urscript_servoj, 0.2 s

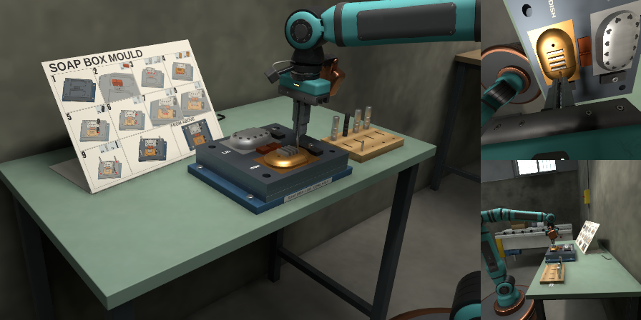R joints -14 -13 113 0 79 109, 512 111 952, 1 0 -100, 100 -10 1, 5. Camera -72 929 1332, 62 -66 -42, -72 -69 3
servoj([-0.2426, -0.2208, 1.9704, -0.0044, 1.3855, 1.9099])
rq_move(244)

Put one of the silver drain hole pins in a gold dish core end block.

servoj([-0.2422, -0.2181, 1.9942, -0.0048, 1.3591, 1.9099])
rq_move(255)
